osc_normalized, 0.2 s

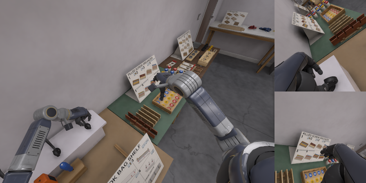R 521 -213 1285, 26 0 -97, 97 0 26, 96, tips 16 -12 123, 21 106 124, 4 106 125, -12 107 122, -28 104 102. L 532 215 1077, 0 0 -100, -66 75 0, 13, tips 15 -27 124, 15 -67 126, 6 -43 74, -10 -41 66, -22 -39 60. Base. Camera 114 -16 1708, 69 -14 -71, -20 -98 0

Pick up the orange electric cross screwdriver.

[0.000, 0.000, 0.000, 0.000, 0.000, 0.000, -1.00, 0.000, 0.000, 0.000, 0.000, 0.000, 0.000, 0.000, 0.000, 0.000, 0.000, 0.000, 0.000, 0.000, 0.000, 0.000, -0.002, 0.000, 0.197, -0.008, -0.037, 0.170, 0.72, 0.000, 0.000, 0.000, 0.000, 0.000, 0.000, 0.000, 0.000, 0.000, 0.000, 0.000, 0.000, 0.000, 0.000, 0.000, 0.000, 0.000, 0.000]
